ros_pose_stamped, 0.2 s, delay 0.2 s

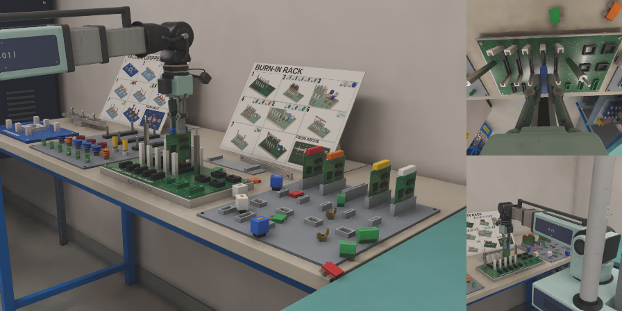R 656 -25 125, 0 -2 -100, 1 -100 2, 11. Base. Camera -149 -1077 390, 67 70 -25, 73 -69 0
pose: {position: {x: 0.6563, y: -0.0250, z: 0.1250}, orientation: {x: 1.000, y: 0.003, z: -0.001, w: 0.008}}
gripper: {position: 0.0109}
base: {forward: 0.0000, left: 0.0000, turn_left: 0.000}

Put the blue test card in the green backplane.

pose: {position: {x: 0.6566, y: -0.0255, z: 0.1063}, orientation: {x: 1.000, y: 0.004, z: 0.000, w: 0.009}}
gripper: {position: 0.0000}
base: {forward: -0.0002, left: 0.0000, turn_left: 0.000}
